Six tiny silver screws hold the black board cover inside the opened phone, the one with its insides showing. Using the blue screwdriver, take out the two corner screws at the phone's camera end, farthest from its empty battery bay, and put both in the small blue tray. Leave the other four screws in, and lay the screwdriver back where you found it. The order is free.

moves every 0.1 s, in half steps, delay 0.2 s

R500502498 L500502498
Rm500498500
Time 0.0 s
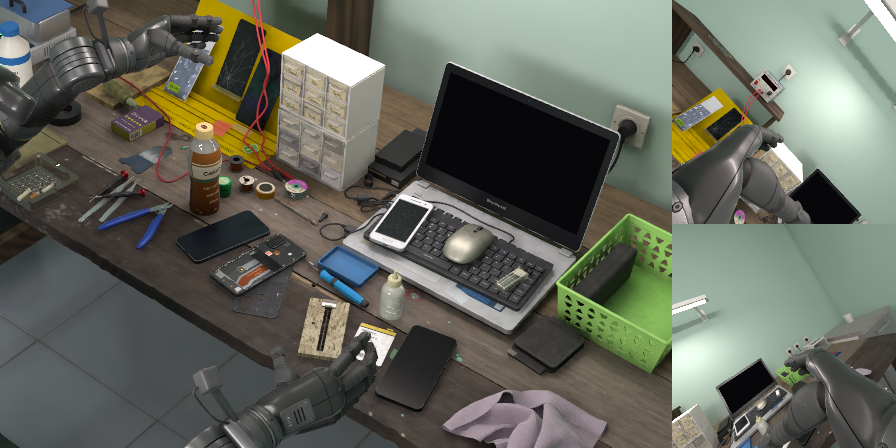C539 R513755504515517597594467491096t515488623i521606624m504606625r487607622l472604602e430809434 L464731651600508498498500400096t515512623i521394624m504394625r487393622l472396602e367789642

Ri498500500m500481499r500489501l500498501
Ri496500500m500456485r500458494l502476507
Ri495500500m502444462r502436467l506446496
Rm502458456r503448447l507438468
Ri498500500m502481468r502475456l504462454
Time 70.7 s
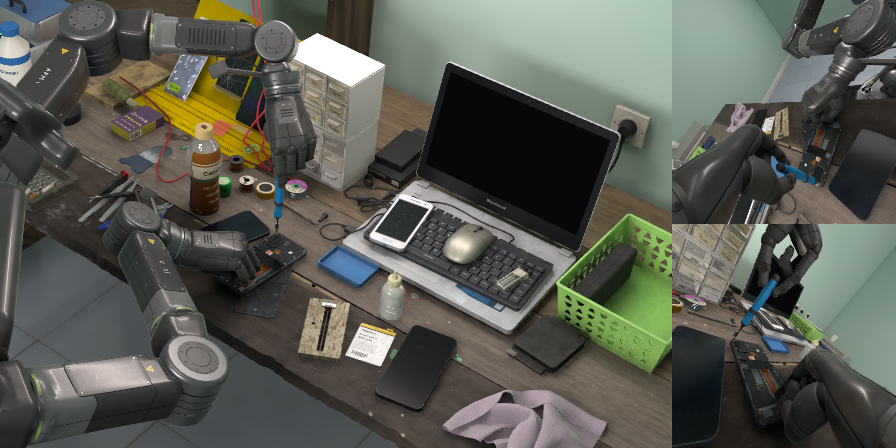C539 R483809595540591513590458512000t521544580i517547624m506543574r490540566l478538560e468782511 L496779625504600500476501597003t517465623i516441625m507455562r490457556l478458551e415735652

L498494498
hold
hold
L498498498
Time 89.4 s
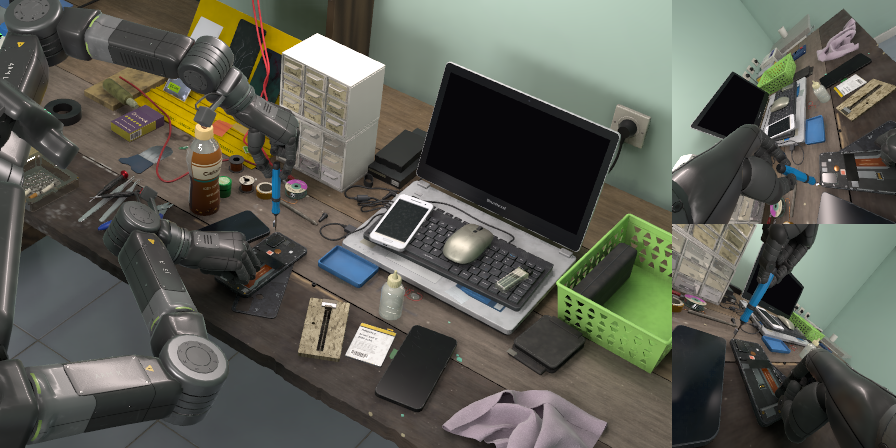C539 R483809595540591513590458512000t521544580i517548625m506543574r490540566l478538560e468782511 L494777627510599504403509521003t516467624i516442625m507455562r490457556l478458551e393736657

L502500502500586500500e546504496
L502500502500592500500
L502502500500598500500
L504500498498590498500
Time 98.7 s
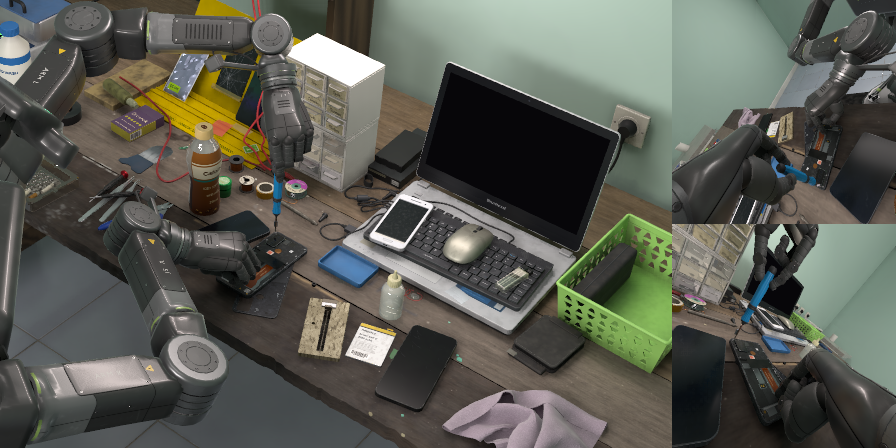C539 R483809595540591513590458512000t521544580i518548625m506543574r490540566l478538560e468782511 L495777627507599492476510597003t516466624i516442626m507455562r490457556l478458551e413736653

L498504498
L498506498t500487496
L498506498
hold
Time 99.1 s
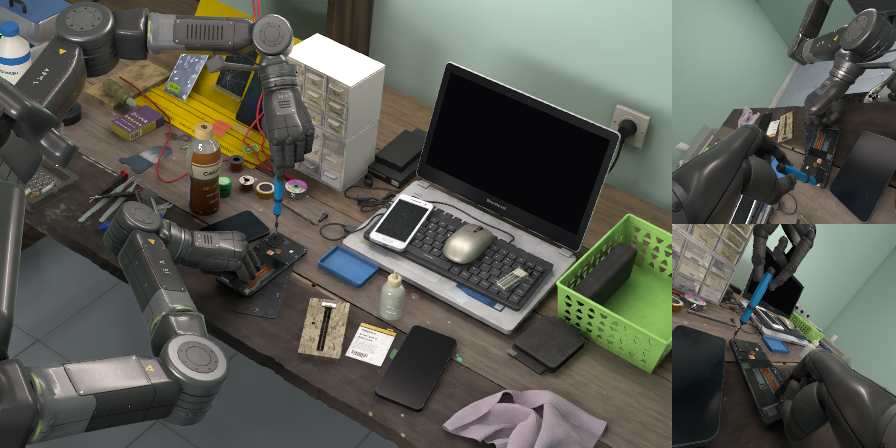C539 R483809595540591513590458512000t521544580i518548625m506543574r490540566l478538560e468782511 L495778628507599492476510596003t516466624i516442626m507455562r490457556l478458551e413736653

L498504498
hold
Ri499500500
L498502498502494500500e494510504
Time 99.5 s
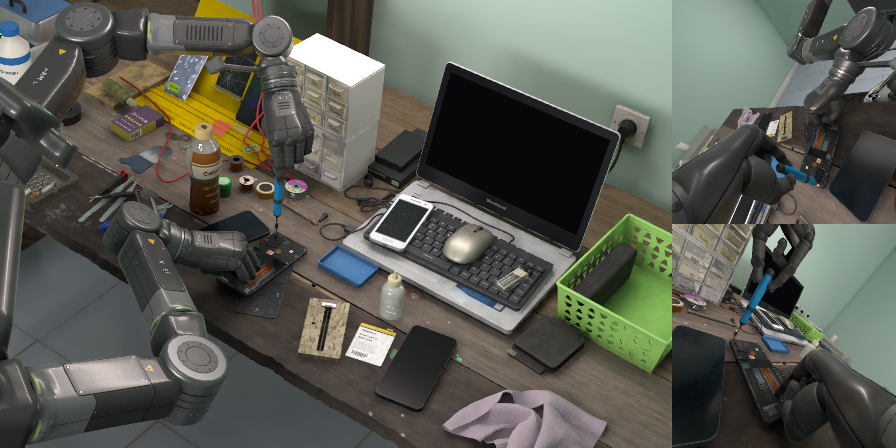C539 R483809595540591513590458512000t521544580i518548625m506543574r490540566l478538560e468782511 L495778628507599492476510596003t515466624i516442626m507455562r490457556l478458551e413737653

L498504498502458500500e457514516
L496504498500418500500
L494502498500406498500
L494502496500410498500
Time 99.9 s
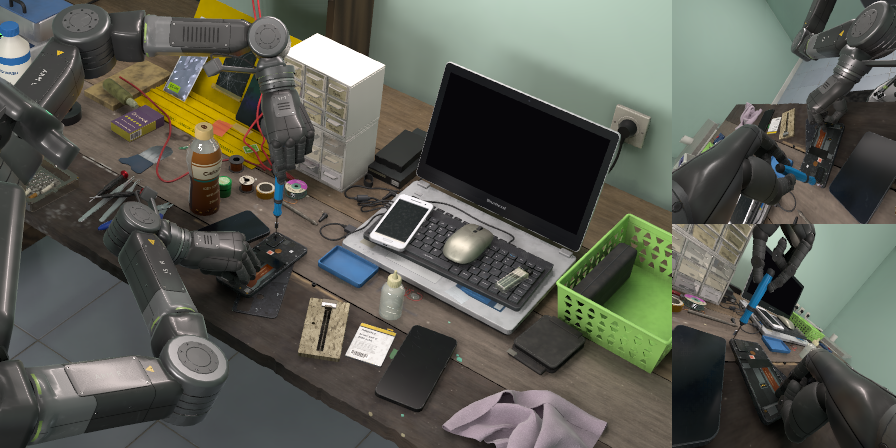C539 R483809595540591513590458512000t521544580i517548625m506543574r490540566l478538560e468782511 L495778628507600493464509593003t515466624i516442625m507455562r490457556l478458551e410738655

L498502494500416498500
L498502494500418498500
L498504496500422498500
L498504496500420498500
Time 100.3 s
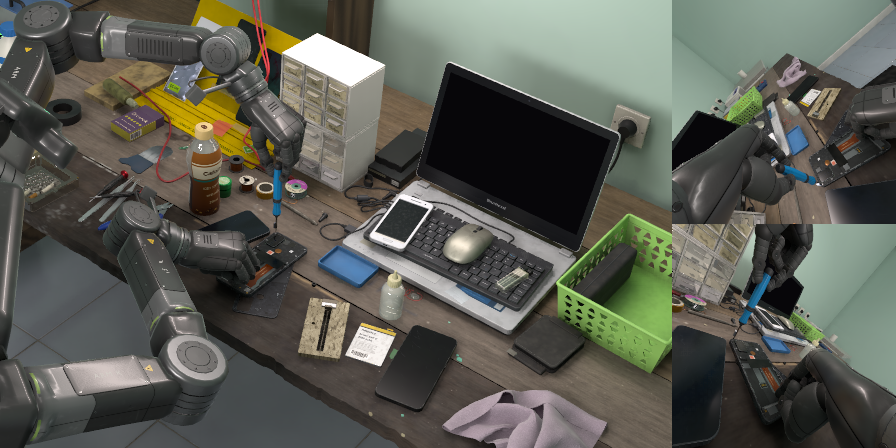C539 R483809595540591513590458512000t521544580i517548625m506543574r490540566l478538560e468782511 L495778628510599500414509551003t515466624i516442625m507455562r490457556l478458551e395740658

L498504496500418500500
L498504494500416500500t503487496
L498504494502408500500
L498504496502400500500e576432462
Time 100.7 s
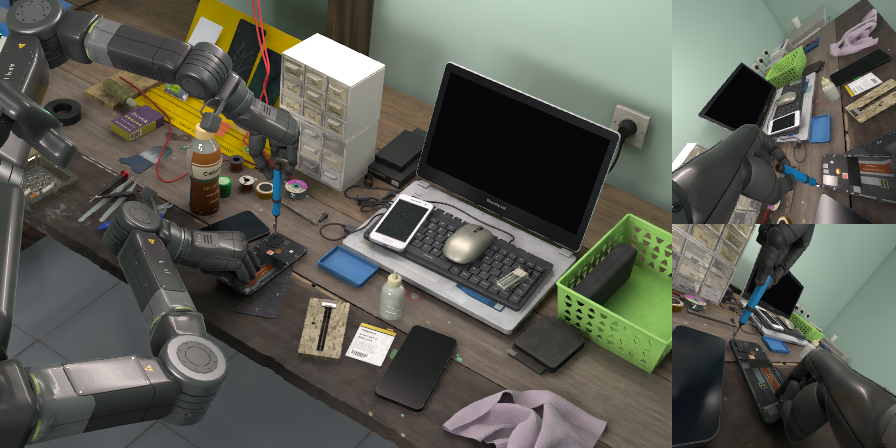C539 R483809595540591513590458512000t521544580i517548625m506543574r490540566l478538560e468782511 L494778628510599505401510496003t515466624i516442625m507455562r490457556l478458551e394736657

L500504496502396500500
L500504496500394500500
L500504496500394502500
L500504496500392502500e601470429
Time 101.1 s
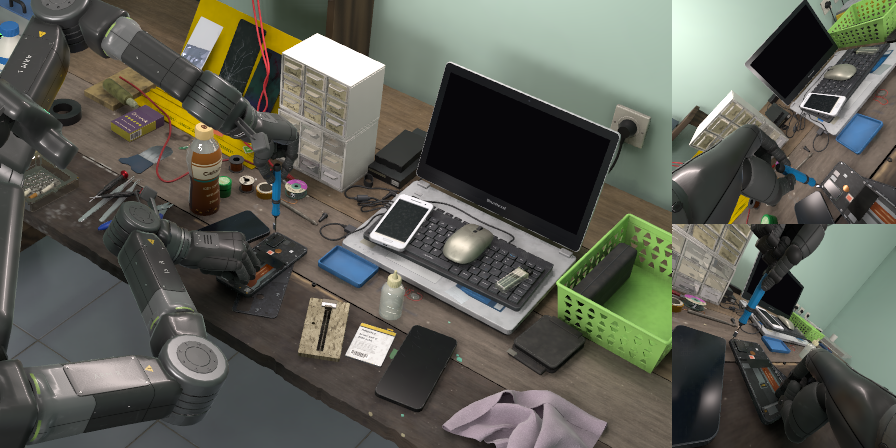C539 R483809595540591513590458512000t521544580i517548625m506543574r490540566l478538560e468782511 L494778627505599510427510432003t515466624i516442625m507455562r490457556l478458551e409722650

L500504496502392502500
L498502496502404502500
Ri500499500 L498496496500442502500
L496492496500486502500
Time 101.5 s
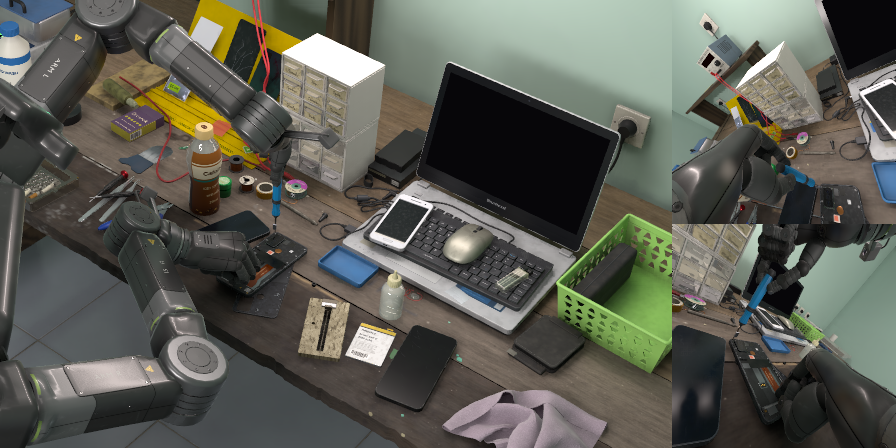C539 R483809595540591513590458512000t521544580i517548625m506543574r490540566l478538560e468782511 L495778627498599510497510401003t515466624i516442625m507455562r490457556l478458551e429715636

L496492498500542502500
L494496498500586502500e436504551
L494498498500604500500
L496500498500606500500
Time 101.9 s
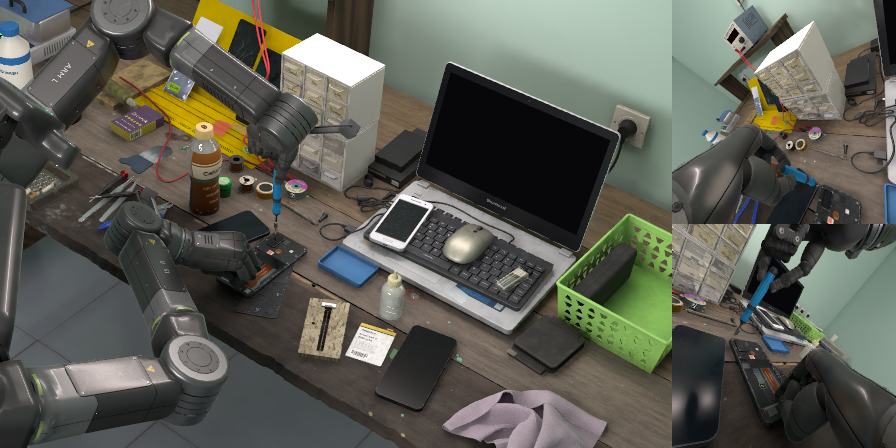C539 R483809595540591513590458512000t521544580i517547624m506543574r490540566l478538560e468782511 L495777627495599510509510401003t516466624i516442625m507455562r490457556l478458551e431714633

Ri500501500 L498500498500606500500
L498502500500606500500
L498500500500604500500
Ri500499500 L498500500500602500500
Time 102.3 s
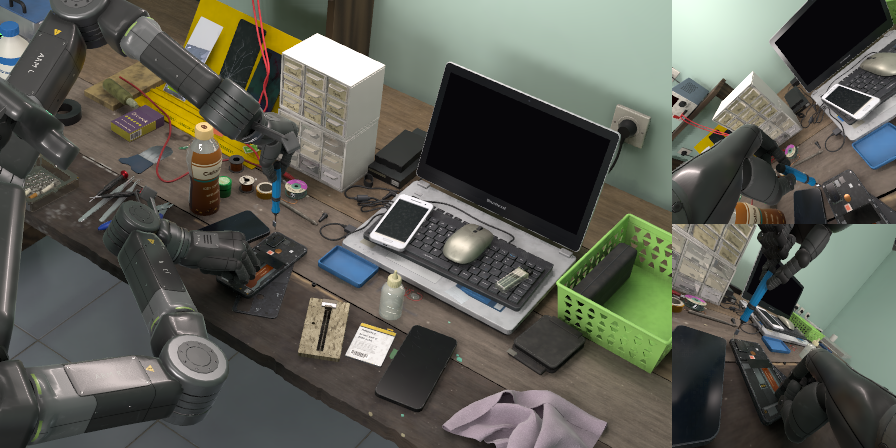C539 R483809595540591513590458512000t521544580i517547624m506543574r490540566l478538560e468782511 L494777627503599511437510423003t516466624i516442625m507455562r490457556l478458551e412720647

Ri500498499 L498500500500594498500
Ri500499500 L500500502498586498500e457554520
Ri500501500 L500500502498582500500
Ri500501500 L500500502500578500500
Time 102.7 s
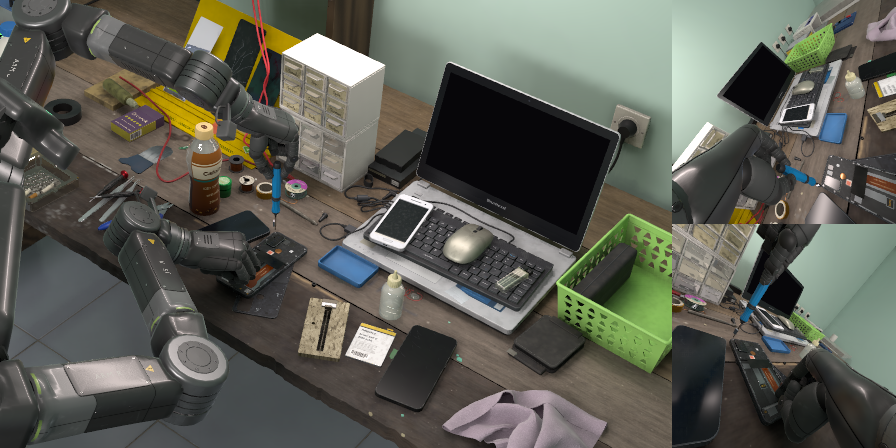C539 R483809595540591513590458512000t521544580i517547624m506543574r490540566l478538560e468782511 L494777627509599507402510485003t516466624i516442625m507455562r490457556l478458551e395733656

L502500500500578500500
L502500500500582500500e530514501
L502500500500588500500
L500502500498594500500
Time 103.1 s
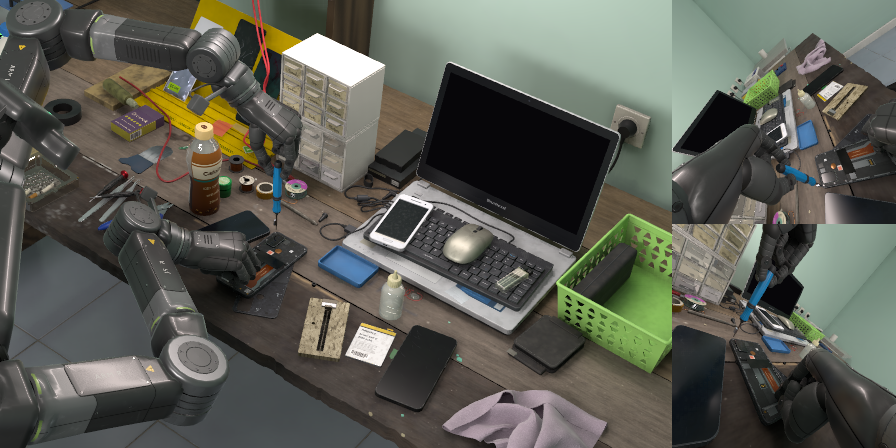C539 R483809595540591513590458512000t521544580i518545624m506543574r490540566l478538560e468782511 L494777628510599501410509542003t516466624i516442625m507455562r490457556l478458551e394738658

L502500498500602500500
L502498496500586500500
L500498494498546500500
L496500496500514500500
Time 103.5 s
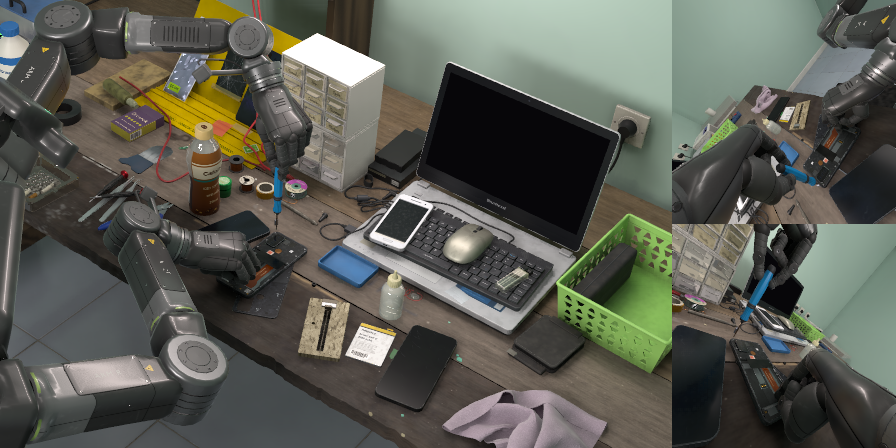C539 R483809595540591513590458512000t521544580i518545624m506543574r490540566l478538560e468782511 L495777628508599494457509590003t516467624i516442625m507455562r490457556l478458551e407737655

hold
hold
L500502498500500500500
Ri500502501
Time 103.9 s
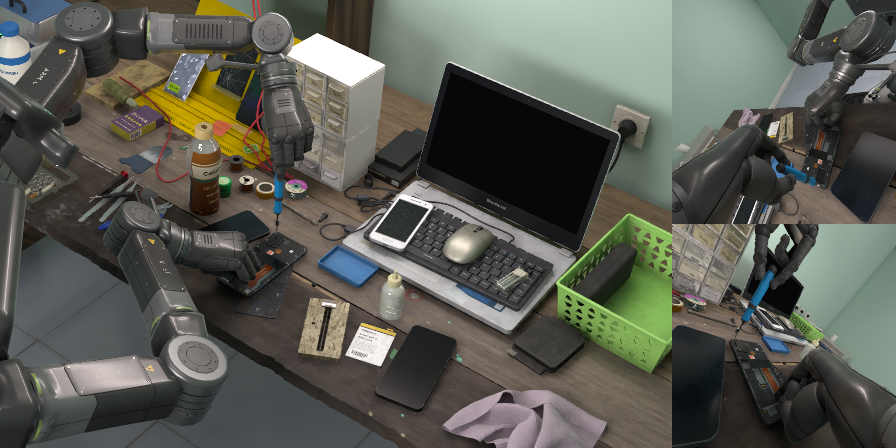C539 R483809595540591513590458512000t521544580i518545623m506543574r490540566l478538560e468782511 L495777627507599492476510597003t516466624i516442625m507455562r490457556l478458551e413736653

L498502498
L496504498
Ri499502501 L496506498t503487496
L498506498
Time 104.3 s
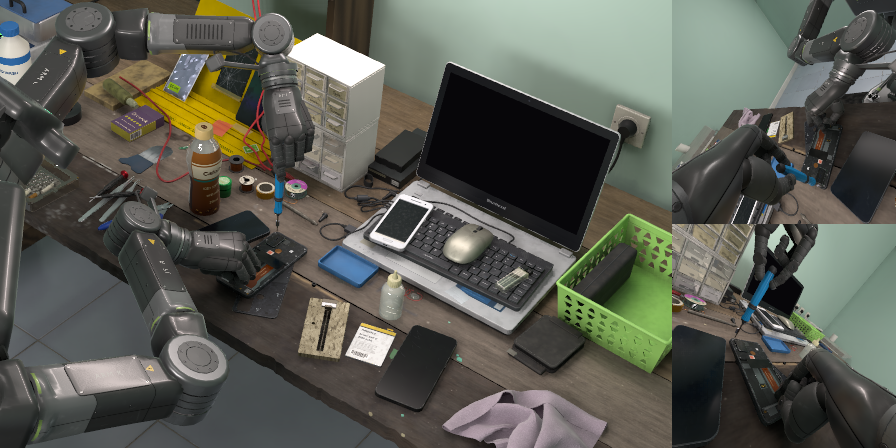C539 R483809595540591513590458512000t521544580i518546624m506543574r490540566l478538560e468782511 L495777627507599492476510597003t516466624i516442625m507455562r490457556l478458551e413737653

L498506498
L498506498
L498506498
hold
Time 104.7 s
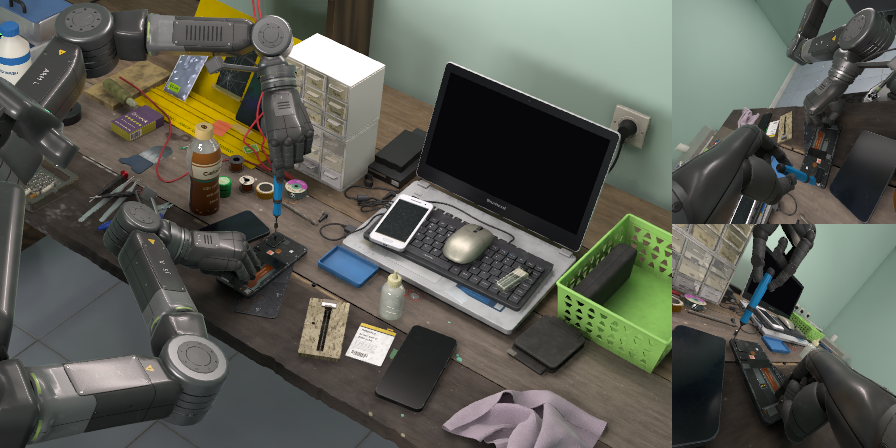C539 R483809595540591513590458512000t521544580i517547624m506543574r490540566l478538560e468782511 L495778627507599492476510597003t517467624i516442625m507455562r490457556l478458551e413737654

hold
L498504498502456500500
Ri500502501 L496504498502414500500e419514526
L492504498500404500500
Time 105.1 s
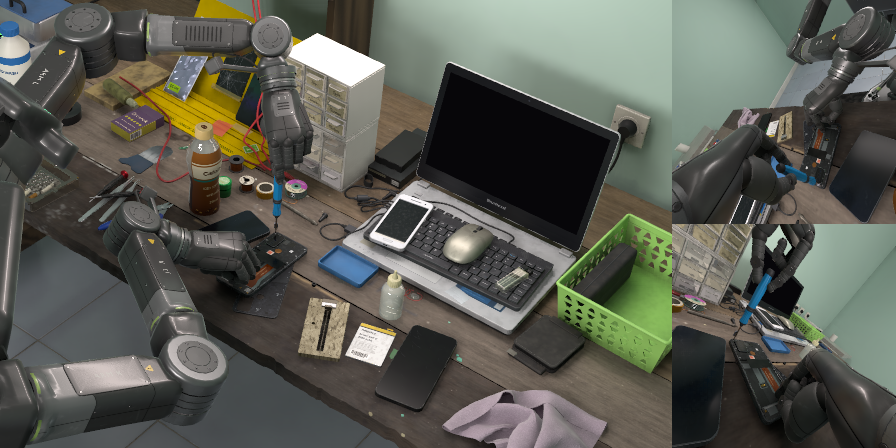C539 R483809595540591513590458512000t521544580i517547624m506543574r490540566l478538560e468782511 L495778627507599492476510597003t517467624i516442625m507455562r490457556l478458551e413737654

L494504496500410498500
L498504494500414498500
L498504494500418498500
L498504494500420500500
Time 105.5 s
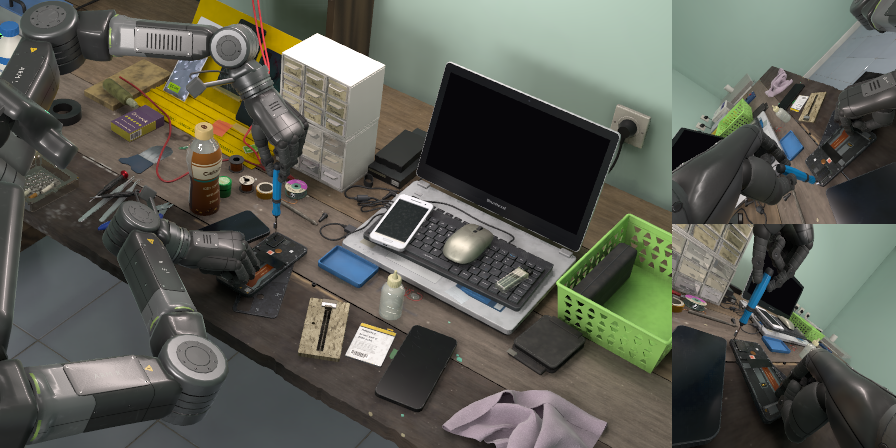C539 R482809595540591513590458512000t521544580i517548625m506543574r490540566l478538560e468782511 L494778628510599499424509564003t517467624i516442625m507455562r490457556l478458551e397739658

L498504494500418500500
Ri499500500 L498504494500418500500
L498504496500416500500e533462486
L498504496502408500500
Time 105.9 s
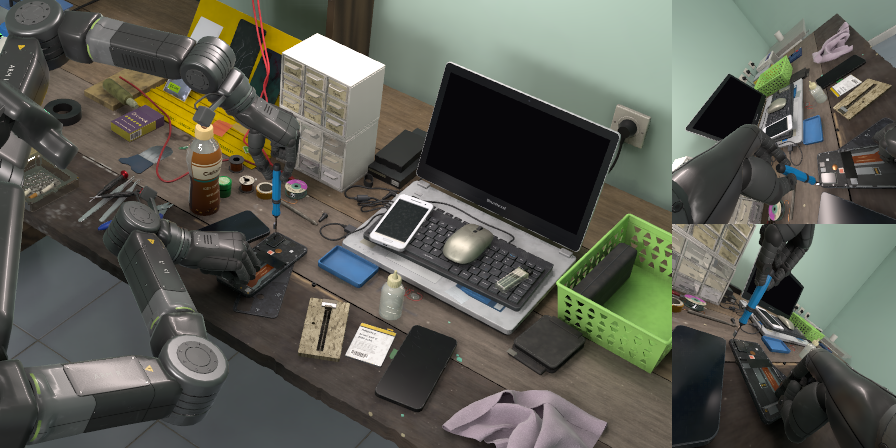C539 R483809595540591513590458512000t521544580i517548625m506543574r490540566l478538560e468782511 L494778627509599504401509510003t517467624i516442625m507455562r490457556l478458551e393737658

L500504494502400500500
L500504494502394500500e592430450
L500504496502392500500
L500504496502392500500
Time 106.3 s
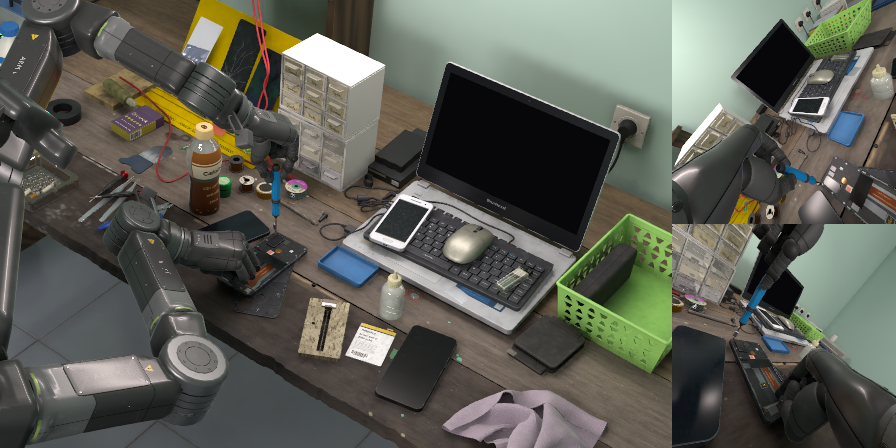C539 R483809595540591513590458512000t521544580i517548625m506543574r490540566l478538560e468782511 L494778627505599509415509448003t517467624i516442625m507455562r490457556l478458551e404726653

L500504496502392500500
L500504496502392502500
L500504496502402502500e579502442
L500498496502440502500
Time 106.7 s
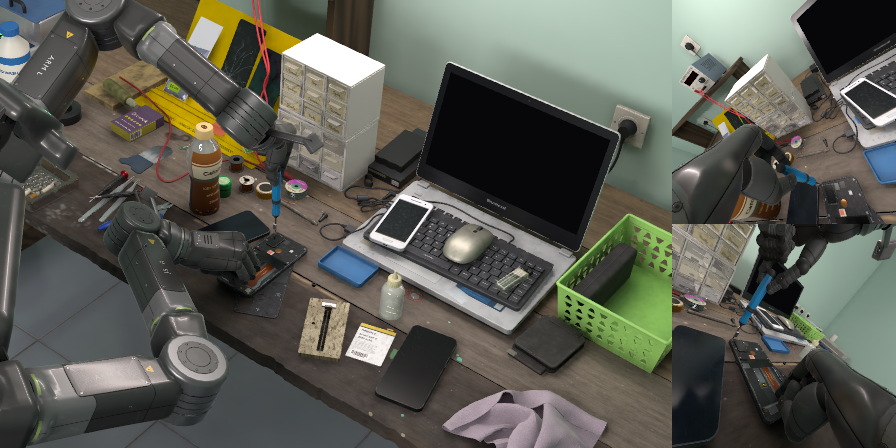C539 R483809595540591513590458512000t521544580i517548625m506543574r490540566l478538560e468782511 L494778627498599510477510403003t517467624i516442625m507455562r490457556l478458551e424715639

L498492498500488500500
L496492498500544500500
L494496498500584500500t501487496
L494500498500602500500
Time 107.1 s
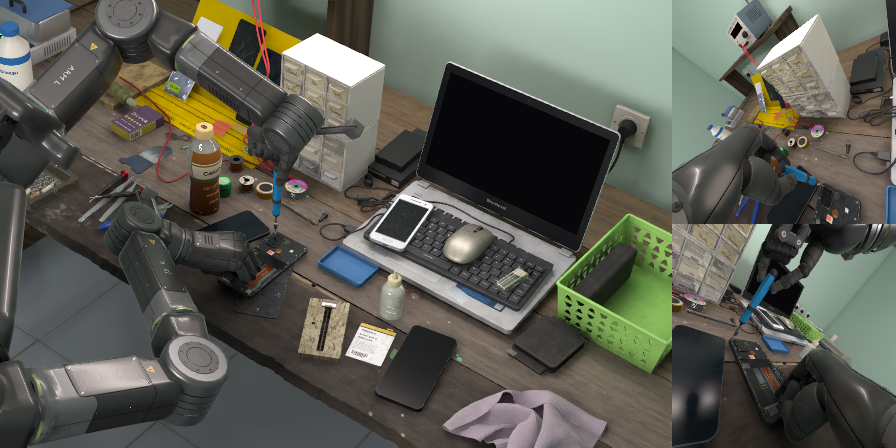C539 R483809595540591513590458512000t521544580i517548625m506543574r490540566l478538560e468782511 L494778627493599509519510402003t517467624i516442625m507455562r490457556l478458551e434715632

L496500500500606500500e407532572
L496500500500606500500
L498502500500606500500
L498500500500604500500
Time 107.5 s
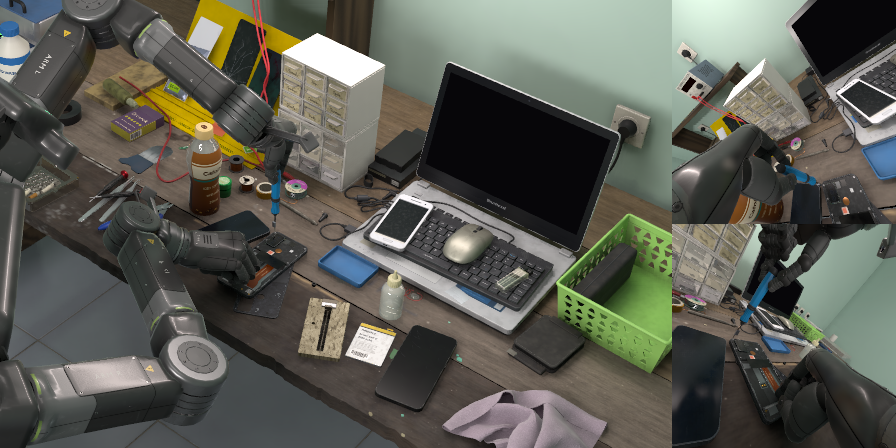C539 R483809595540591513590458512000t521544580i517548625m506543574r490540566l478538560e468782511 L494777627499599511453510412003t517467624i516442625m507455562r490457556l478458551e418717643

L498500500498600498500
L498500500498592498500
L500500502498586498500
L502500502498582500500
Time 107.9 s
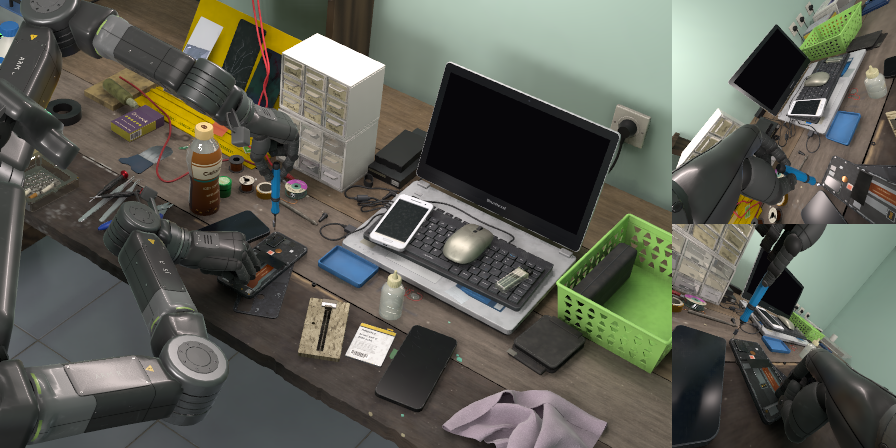C539 R483809595540591513590458512000t521544580i517548625m506543574r490540566l478538560e468782511 L494777627507599509405509469003t517467624i516442625m507455562r490457556l478458551e399730655

L502500502498580500500e496526506
L500500502498578498500
L500500500500580498500e524514501
L500498500500584500500
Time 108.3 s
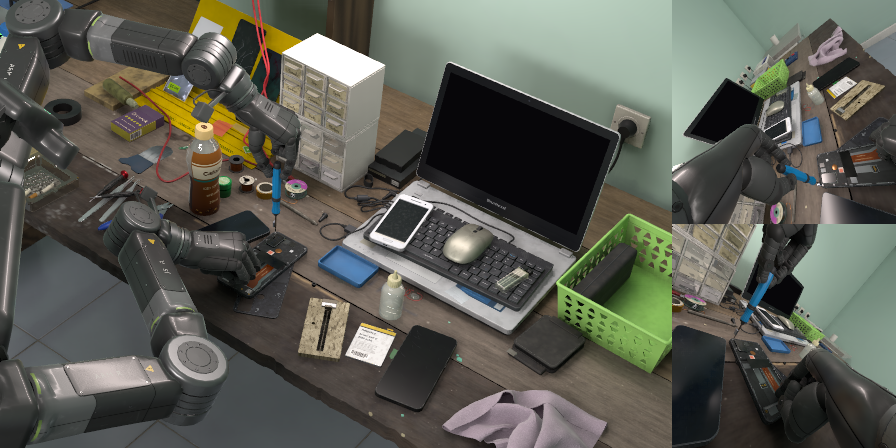C539 R483809595540591513590458512000t521544580i517548625m506543574r490540566l478538560e468782511 L494777627510599503405509529003t517467624i516442625m507455562r490457556l478458551e393738658

L502502498500588500500
L502500498500596500500t500487496e583488480
L502500498498590500500
L500500496498554500500
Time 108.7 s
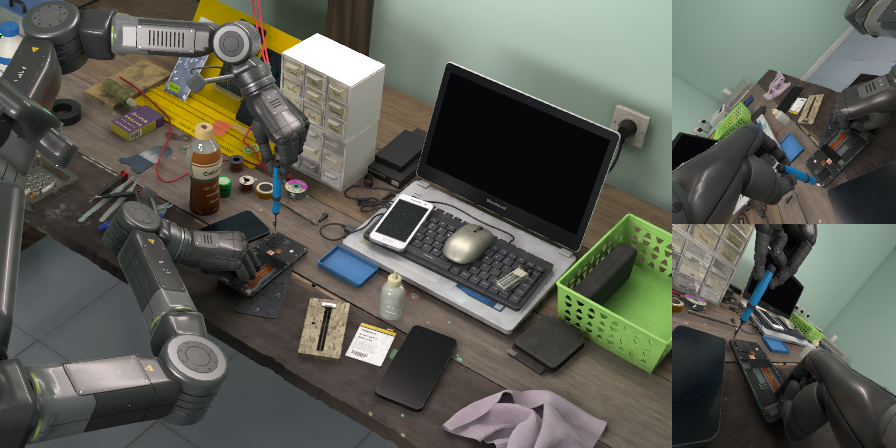C539 R483809595540591513590458512000t521544580i517548625m506543574r490540566l478538560e468782511 L495777628509599496438509578003t517467624i516442625m507455562r490457556l478458551e401738657

hold
hold
L498500498500500500500
L500502498
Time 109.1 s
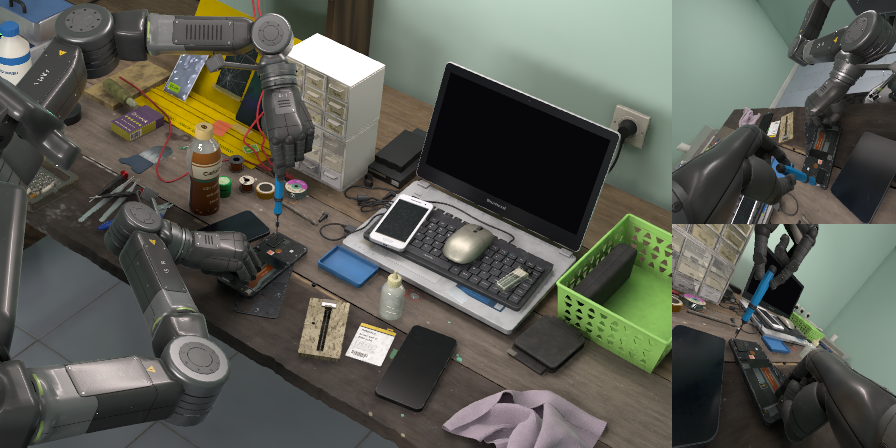C539 R483809595540591513590458512000t521544580i517548625m506543574r490540566l478538560e468782511 L495777627507599492476510597003t516467624i516442625m507455562r490457556l478458551e413737654

hold
hold
L496502500502500500500
L494504502
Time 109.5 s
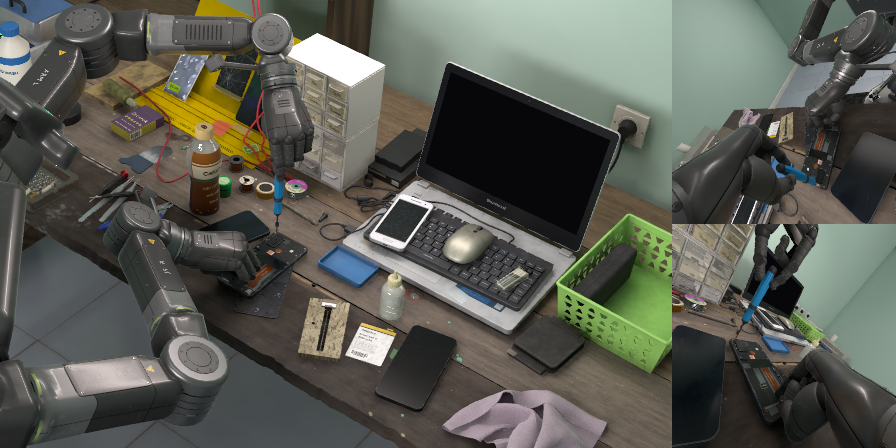C539 R483809595540591513590458512000t521544580i517548625m506543574r490540566l478538560e468782511 L495777627507599491476510597003t516467624i516442625m507455562r490457556l478458551e413737654

L496506502
L498506500
L498506498
L498506496
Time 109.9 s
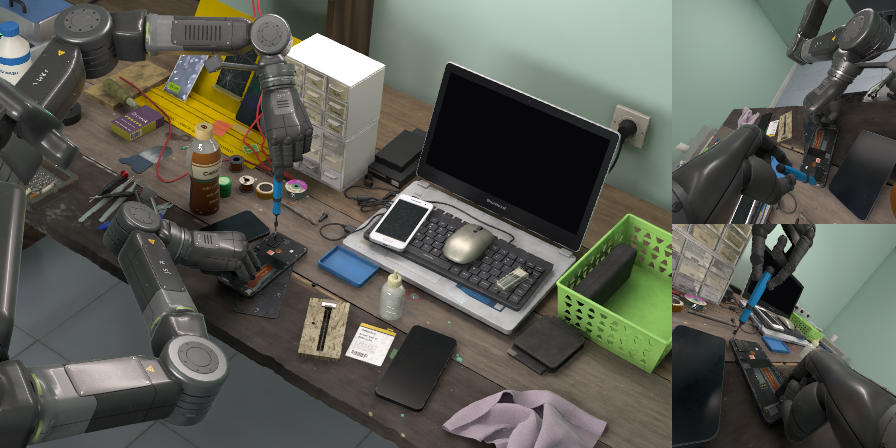C539 R483809595540591513590458512000t521544580i517548625m506543574r490540566l478538560e468782511 L495778628507599492476509597003t516467624i516442625m507455562r490457556l478458551e412737654

hold
hold
L498496498
L498492498
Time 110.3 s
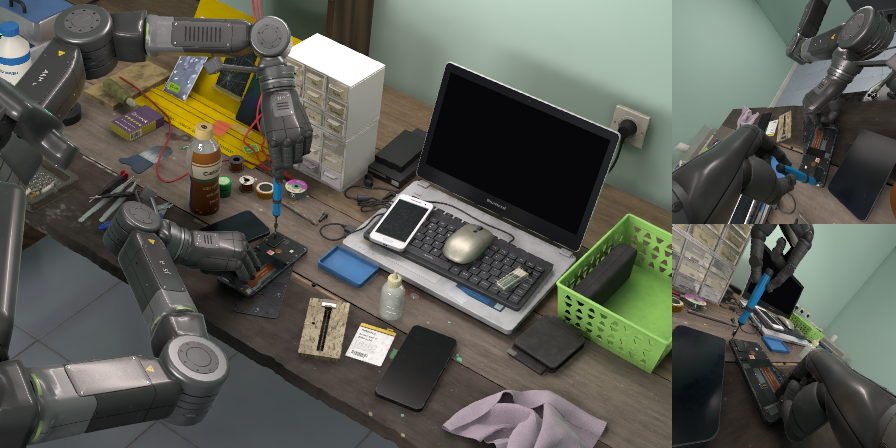C539 R483809595540591513590458512000t521544580i517548625m506543574r490540566l478538560e468782511 L495779628507599492476509597003t516467624i516442625m507455562r490457556l478458551e412738654

hold
hold
hold
hold
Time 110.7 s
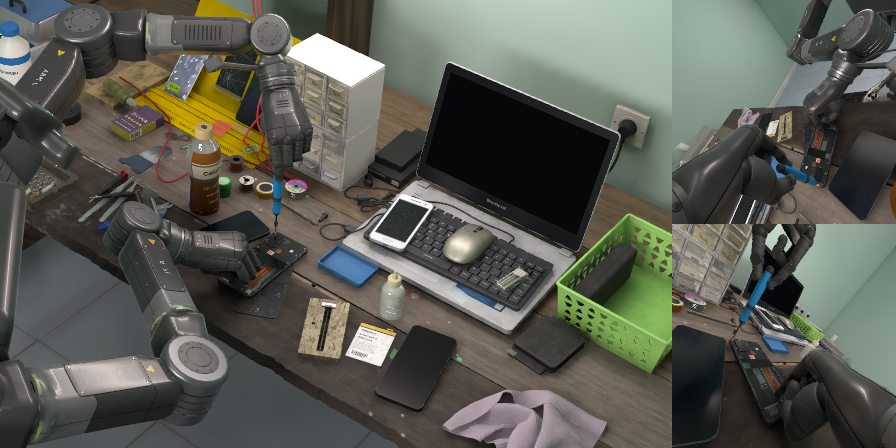C539 R483809595540591513590458512000t521544580i517548625m506543574r490540566l478538560e468782511 L494778628507599492476509597003t516467624i516442625m507455562r490457556l478458551e412737654

hold
hold
L498498498
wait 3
L500500494
hold
L498502494
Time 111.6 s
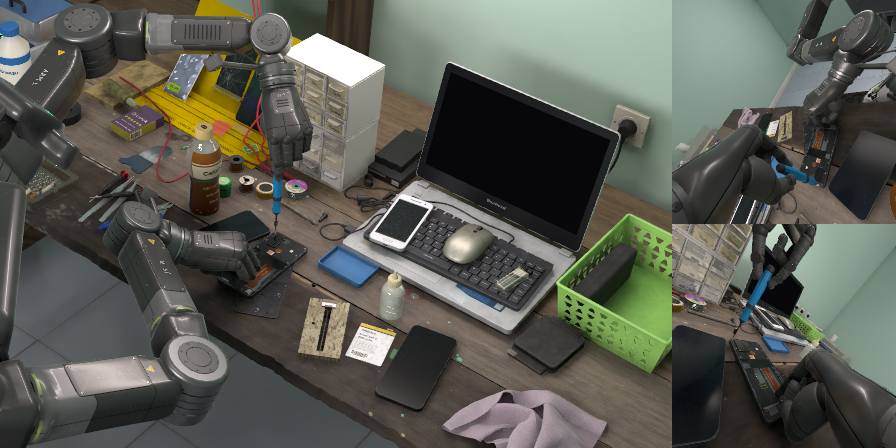C539 R483809595540591513590458512000t521544580i517548625m506543574r490540566l478538560e468782511 L494777628507599492476509597003t516467624i516442625m507455562r490457556l478458551e412737654

L498504496
L498508498
L498508498
hold
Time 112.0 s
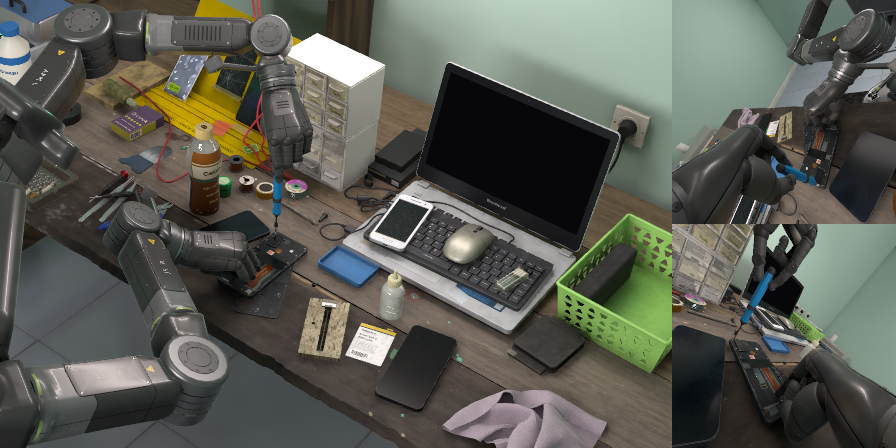C539 R483809595540591513590458512000t521544580i517548625m506543574r490540566l478538560e468782511 L495778627507599492476509597003t516467624i516442625m507455562r490457556l478458551e412737654

Ri500499500
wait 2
L498504498500456500500
L498504496500414500500
L494502496500404500500
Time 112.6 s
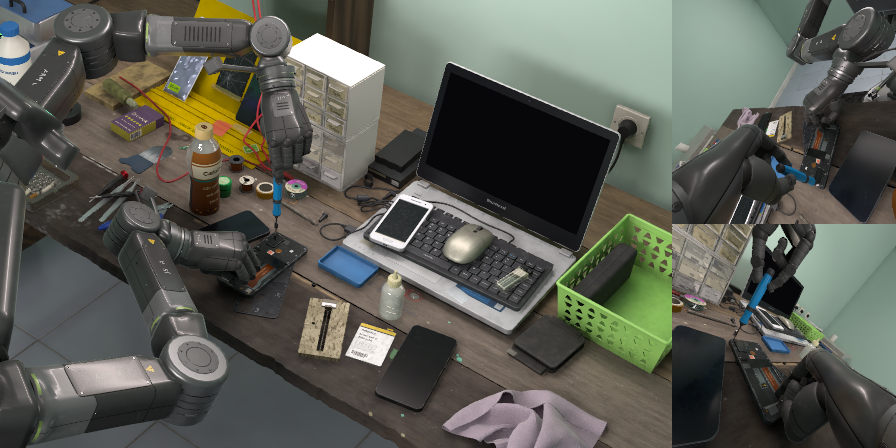C539 R483809595540591513590458512000t521544580i517548625m506543574r490540566l478538560e468782511 L495778627507599492476509597003t515467624i516442625m507455562r490457556l478458551e412738654

L496504496500410498500
L500504494500416498500t503487496
L500502494500420498500
Ri500499500 L498504496500420500500
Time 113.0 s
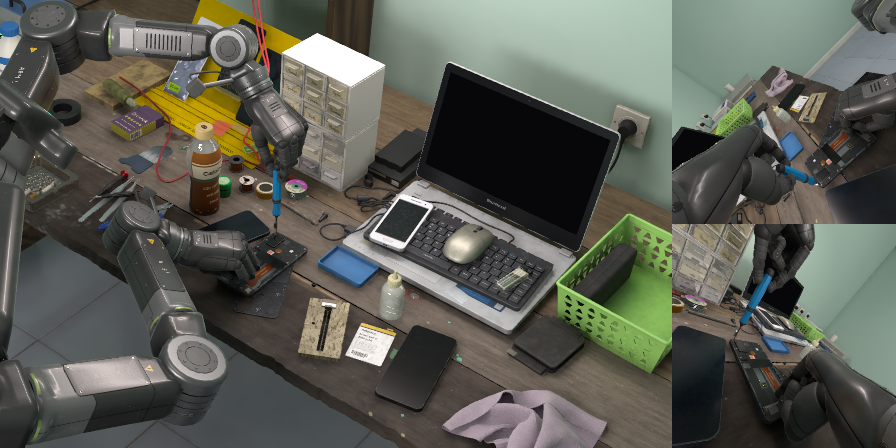C539 R483809595540591513590458512000t521544580i517548625m506543574r490540566l478538560e468782511 L494778628510599498423509563003t515466624i516442625m507455562r490457556l478458551e397739658

L498504496500418500500e500488498
L498504496502420500500
L500504496502416500500
L500504496502408500500
